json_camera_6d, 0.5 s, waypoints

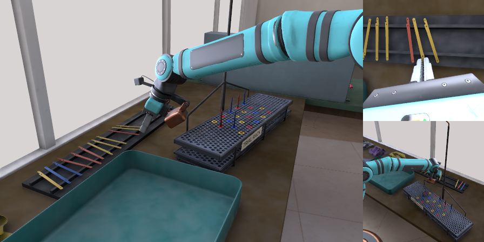R -125 23 961, -44 80 42, 17 -39 91, 5. Base. Camera 438, 2 -92 -39
{"arm": {"position": [-0.125, 0.023, 0.961], "rotation": [-0.884, -0.466, -0.034, 0.168, -0.385, 0.907], "gripper": 0.005}, "base": [0.000, 0.000, 0.000]}

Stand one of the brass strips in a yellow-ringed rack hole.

{"arm": {"position": [-0.099, -0.047, 0.942], "rotation": [-0.814, -0.158, -0.560, -0.321, -0.681, 0.658], "gripper": 0.006}, "base": [0.000, 0.000, 0.000]}
